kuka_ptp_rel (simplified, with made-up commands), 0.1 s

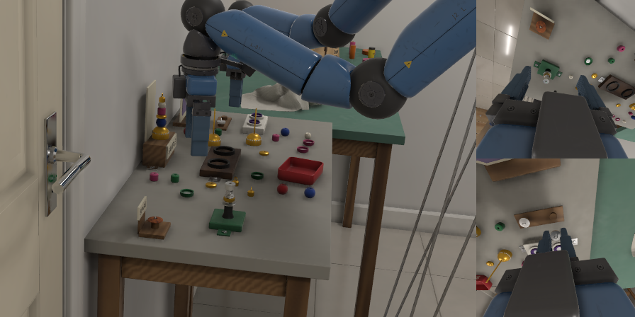R joints 59 36 55 0 -91 -44, 374 -698 58, 1 0 -100, -26 -97 0, 21. L joints -30 33 78 0 -111 30, 548 -54 154, 0 0 -100, 0 -100 0, 94. Torso joints 735. Base. Camera 708 1284 581, -17 -93 -32, -99 15 7

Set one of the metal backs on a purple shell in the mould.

R: PTP_REL {A1 1.29, A2 -2.39, A3 3.98, A4 -0.02, A5 -1.62, A6 -1.28}
R: GRIP(15.5)
L: PTP_REL {A1 0.02, A2 0.06, A3 -0.17, A4 0.01, A5 0.08, A6 -0.02}
